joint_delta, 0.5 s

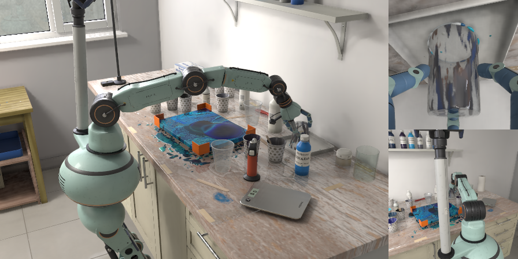R joints 19 64 34 5 47 -67, 780 -262 997, 49 -13 -86, 63 74 25, 69, tips 0 -43 146, 38 21 146, -36 21 147. Torso joints 311. Base. Camera -392 -1645 1800, 39 83 -41, 90 -44 -2

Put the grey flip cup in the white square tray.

R500500500500500500507t500495500i504503500m496502500 B500500500
